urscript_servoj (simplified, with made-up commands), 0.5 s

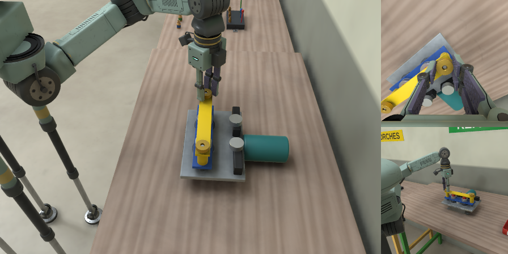R joints -53 105 69 99 71 108 167, 696 9 150, 0 0 -100, 62 78 0, 29. Torso joints 603. Base. Camera 708 -646 670, -6 70 -71, 100 7 -1
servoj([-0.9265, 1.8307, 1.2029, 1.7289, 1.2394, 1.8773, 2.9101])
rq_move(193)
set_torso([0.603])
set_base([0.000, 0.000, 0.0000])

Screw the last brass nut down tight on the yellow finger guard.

servoj([-0.9219, 1.8410, 1.1927, 1.7140, 1.2310, 1.8891, 2.9222])
rq_move(162)
